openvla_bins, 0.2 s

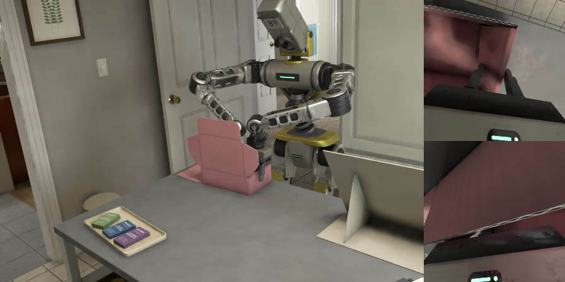R 16 138 1748, -43 91 1, 50 25 -83, 2. L 166 133 1623, 3 93 36, 74 22 -63, 43. Base. Camera 1561, -9 -95 -31

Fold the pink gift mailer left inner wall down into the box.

128 128 128 128 128 128 0 130 138 131 121 131 121 100 128 128 128
